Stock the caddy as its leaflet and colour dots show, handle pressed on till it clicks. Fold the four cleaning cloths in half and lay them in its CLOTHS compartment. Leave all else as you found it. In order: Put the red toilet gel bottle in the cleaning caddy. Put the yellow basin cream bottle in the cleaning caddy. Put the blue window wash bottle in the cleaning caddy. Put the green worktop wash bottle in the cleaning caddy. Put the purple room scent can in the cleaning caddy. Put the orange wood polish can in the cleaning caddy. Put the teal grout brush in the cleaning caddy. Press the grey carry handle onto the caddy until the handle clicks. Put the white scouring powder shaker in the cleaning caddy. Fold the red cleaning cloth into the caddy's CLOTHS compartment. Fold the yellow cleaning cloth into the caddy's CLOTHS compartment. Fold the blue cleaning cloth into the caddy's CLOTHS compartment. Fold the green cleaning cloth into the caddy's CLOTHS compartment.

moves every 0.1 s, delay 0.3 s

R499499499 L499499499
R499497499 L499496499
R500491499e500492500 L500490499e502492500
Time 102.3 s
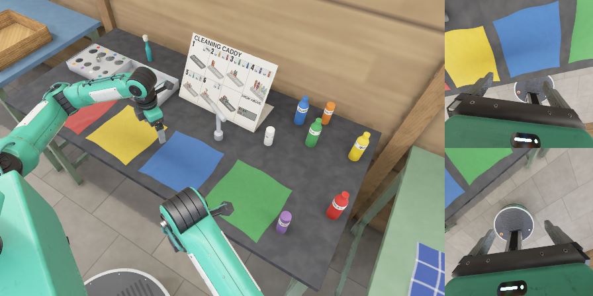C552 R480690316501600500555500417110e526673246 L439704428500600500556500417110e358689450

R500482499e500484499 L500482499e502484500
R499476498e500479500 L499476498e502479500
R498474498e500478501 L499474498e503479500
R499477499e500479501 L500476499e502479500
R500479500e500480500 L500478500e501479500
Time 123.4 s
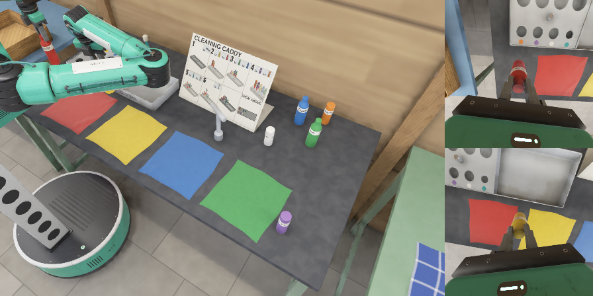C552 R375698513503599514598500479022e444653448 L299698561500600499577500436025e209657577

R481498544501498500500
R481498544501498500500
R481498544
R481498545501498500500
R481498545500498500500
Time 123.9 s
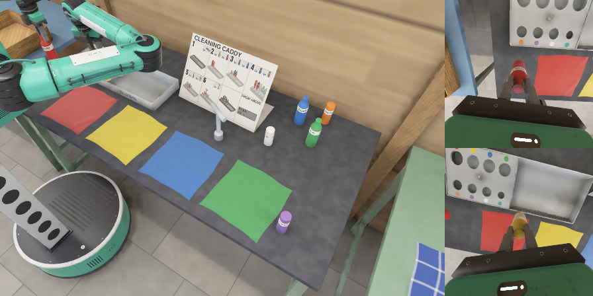C552 R366698536502599513598500483022e435653469 L299698562500600499577500436025e209657577

R481498544500498500500
R482498544501498500500
R482498545
R482498545501498499500
R482497544
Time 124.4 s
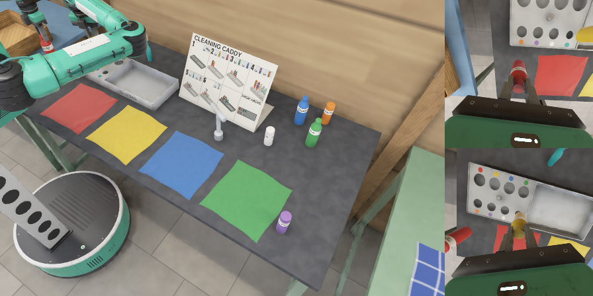C552 R356698562502599512599500486022e419652488 L299698562500600499577500436025e209657577

R482497544501498500500
R483499543
R487509533501499500500
R491518522
R497519510501499500500
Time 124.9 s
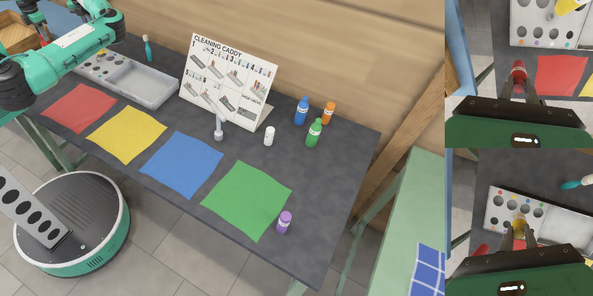C552 R346697587501599512599500489022e398649504 L299698562500600499577500436025e209657577

R500514502
R501506498501500500500
hold
R501499498
hold
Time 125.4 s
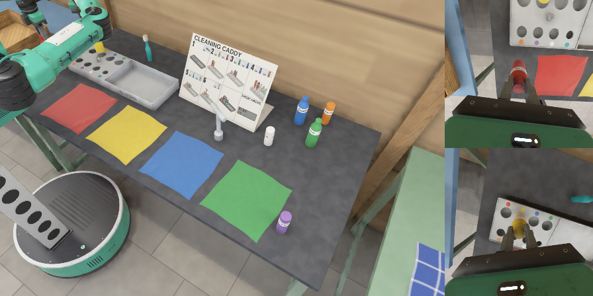C552 R342706599501599512600500491022e385652509 L299698562500600499577500436025e209657577

hold
hold
hold
R501498497
hold
hold
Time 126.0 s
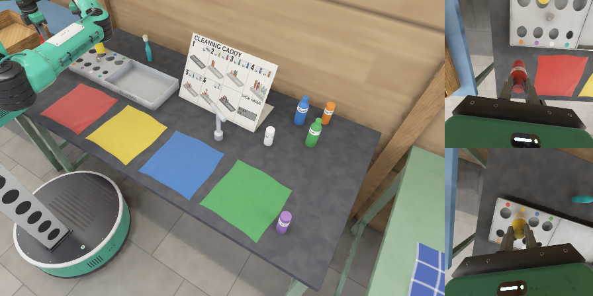C552 R342706599501599513600500491022e385653509 L299698562500600499577500436025e209657577

hold
R499500496
R499503494
R500504495
R500504497
R500504498
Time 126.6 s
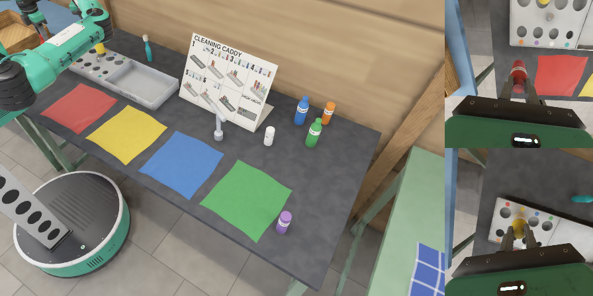C552 R342707598501599513600500491022e386653509 L299698562500600499577500436025e209657577

R500503498
R500503498
R500505498
R500507498
R500509498
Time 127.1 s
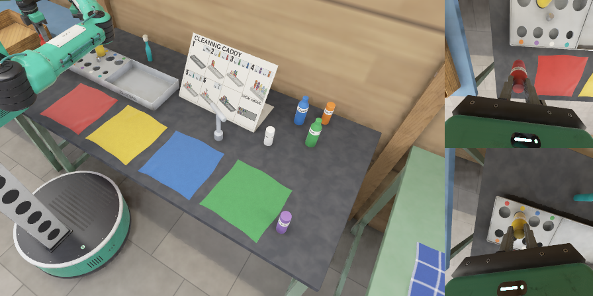C552 R342710597501599513600500491022e387655509 L299698562500600499577500436025e209657577

R500510498
R500510499
R501509499
R501508498
R501506498
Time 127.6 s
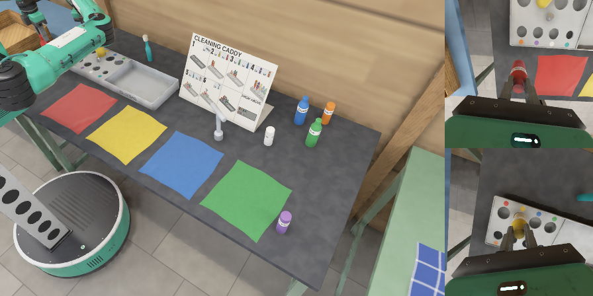C552 R342715597501599513600500491022e386657508 L299698562500600499577500436025e209657577

R500504498
R500501498
hold
hold
R500499498500500500533
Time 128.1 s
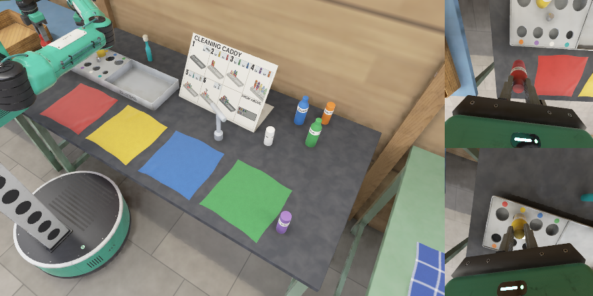C552 R342720597501599513600500491022e386660508 L299698561500600499577500436025e209657577

R500500498
hold
hold
hold
R501493499
